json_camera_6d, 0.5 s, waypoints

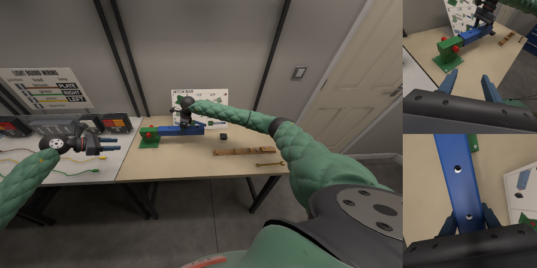R -134 -21 899, -28 73 63, -6 -66 74, 51. L -434 52 684, 67 5 74, 62 53 -59, 55. Camera 676, 0 -75 -66
{"right": {"position": [-0.134, -0.021, 0.899], "rotation": [-0.959, -0.169, -0.227, -0.059, -0.665, 0.745], "gripper": 0.051}, "left": {"position": [-0.434, 0.052, 0.684], "rotation": [0.418, -0.849, -0.323, 0.617, 0.526, -0.585], "gripper": 0.055}}

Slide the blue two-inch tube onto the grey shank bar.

{"right": {"position": [-0.138, -0.023, 0.896], "rotation": [-0.958, -0.170, -0.229, -0.059, -0.665, 0.744], "gripper": 0.041}, "left": {"position": [-0.434, 0.051, 0.684], "rotation": [0.419, -0.849, -0.323, 0.617, 0.527, -0.585], "gripper": 0.055}}
